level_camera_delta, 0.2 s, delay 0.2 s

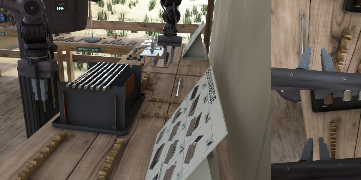R -299 314 787, 0 100 0, 98 0 -21, 12. L 165 296 1239, -1 100 0, -98 -1 21, 22. Base. Camera 457, 1 34 94, 100 -2 0

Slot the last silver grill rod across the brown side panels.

R500500500500500500500 L562523567500500499500 B500500500
